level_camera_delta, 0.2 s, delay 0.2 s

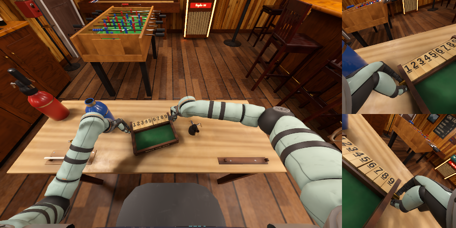R 12 544 374, -12 98 -14, -30 10 95, 2, tips 13 29 104, 13 51 105, 6 38 52. L -228 544 298, 48 87 -13, 29 -30 -91, 2, tips 13 -30 104, 13 -52 105, 5 -37 60. Base. Head 0 46. Camera 582, 0 80 60, 100 0 0

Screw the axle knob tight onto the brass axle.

R500499500500500500498t502521492i505477489m500500500 L499501499505500502498t502478490i504522490m500500497 B500500500 E500500
